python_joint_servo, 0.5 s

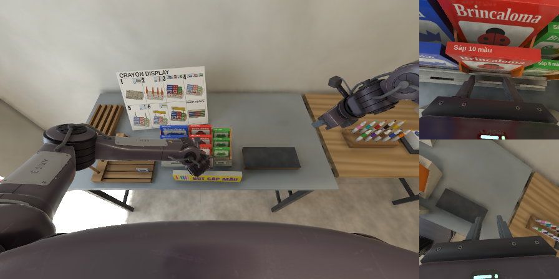R joints 74 80 -77 106 -68 -13 79, 512 -399 290, 38 0 -92, 52 -83 21, 34. L joints 61 21 -108 89 -42 -51 143, 467 39 49, 47 1 -88, 0 -100 -1, 64. Torso joints 876. Base. Head 0 57. Camera 126 -2 773, 54 0 -84, 0 -100 0
right.servo_j([1.299, 1.400, -1.337, 1.852, -1.184, -0.218, 1.371])
right.gripper.move(0.034)
left.servo_j([1.068, 0.374, -1.880, 1.553, -0.738, -0.892, 2.498])
left.gripper.move(0.064)
torso.move(0.876)
base.move(0.000, 0.000, 0.000)
head.move(0.001, 0.999)

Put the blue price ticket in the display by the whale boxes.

right.servo_j([1.297, 1.401, -1.338, 1.853, -1.181, -0.220, 1.371])
left.servo_j([1.084, 0.419, -1.827, 1.658, -0.853, -0.930, 2.569])
left.gripper.move(0.066)
torso.move(0.877)
